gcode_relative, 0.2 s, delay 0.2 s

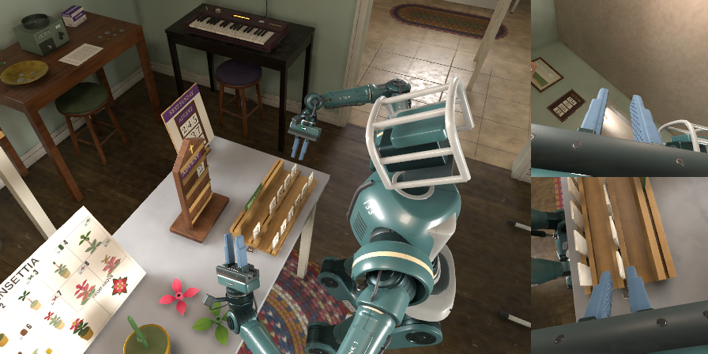R 376 -333 872, 12 56 -82, 98 -20 0, 20. L 431 222 1086, 24 -58 78, -82 30 48, 30. Base. Camera 212 730 1893, 18 -66 -73, -97 -26 0

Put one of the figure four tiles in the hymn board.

T1 G91 G1 X0.3 Y0.1 Z-3.1
